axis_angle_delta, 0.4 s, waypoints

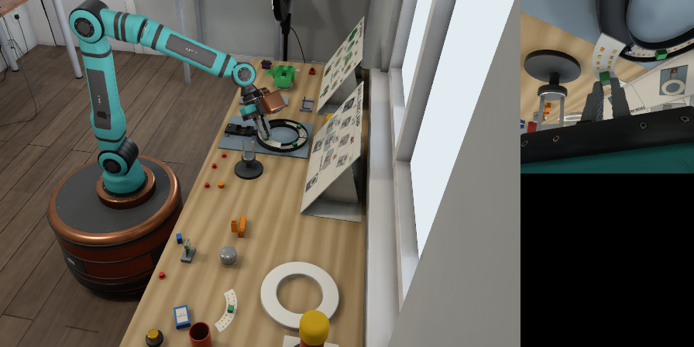R 655 -291 88, 28 -53 -80, 88 47 0, 13. Camera 426 -1578 1029, 12 75 -65, 99 -16 0

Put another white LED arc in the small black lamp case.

position: 0.0 5.2 -3.2; rotation: -0.08 0.00 -1.00 3.2; gripper: 0.0
